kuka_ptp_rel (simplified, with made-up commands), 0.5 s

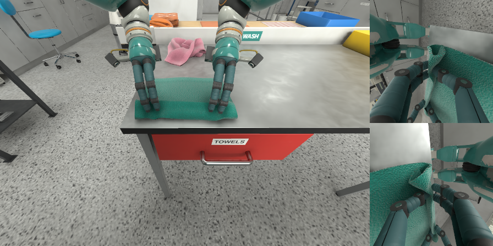R joints 88 20 -105 38 142 -97 -147, 428 -75 833, -69 17 -71, -71 5 70, 1, tips 0 -11 146, 12 8 148, -12 7 148. L joints 87 20 -104 36 141 -98 -148, 433 81 833, -68 -17 -71, 71 6 -70, 0, tips 0 10 146, 12 -7 148, -12 -8 149. Torso joints 483. Base. Head 0 48. Camera 187 0 1036, 67 0 -74, 0 -100 0

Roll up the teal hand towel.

R: PTP_REL {A1 5.24, A2 8.95, A3 -0.78, A4 20.84, A5 -6.52, A6 16.80, A7 6.46}
R: GRIP(32.2)
R: SET_thumb({thumb_x 0.0, thumb_y -25.7, thumb_z 3.5})
R: SET_index({index_x 0.0, index_y 26.7, index_z 2.7})
R: SET_middle({middle_x 0.0, middle_y 27.9, middle_z 2.3})
L: PTP_REL {A1 5.04, A2 9.56, A3 -0.45, A4 21.85, A5 -6.58, A6 16.71, A7 6.65}
L: GRIP(31.4)
L: SET_thumb({thumb_x 0.0, thumb_y 25.1, thumb_z 3.5})
L: SET_index({index_x 0.0, index_y -26.6, index_z 2.2})
L: SET_middle({middle_x 0.0, middle_y -27.9, middle_z 1.8})
